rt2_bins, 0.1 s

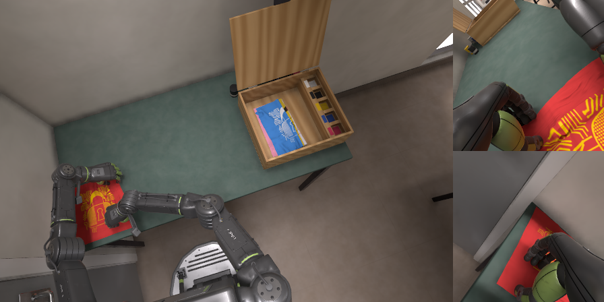R 403 242 15, 2 1 -100, -8 100 1, 42, tips 15 18 124, 21 75 125, 4 75 125, -13 76 122, -27 78 109. L 578 250 15, 0 0 -100, -5 100 0, 25, tips 14 -16 125, 21 -56 125, 4 -56 125, -12 -56 122, -27 -59 109. Base. Camera 173 -168 1194, 32 -6 -95, -28 -96 -3

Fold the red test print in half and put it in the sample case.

0 128 128 128 128 128 128 145 128 128 128 128 128 128 128 128 128 128 128 128 128 128 128 128 128 128 128 128 128 228 128 128 128 128 128 128 128 128 128 128 128 128 128 128 128 128 128 128
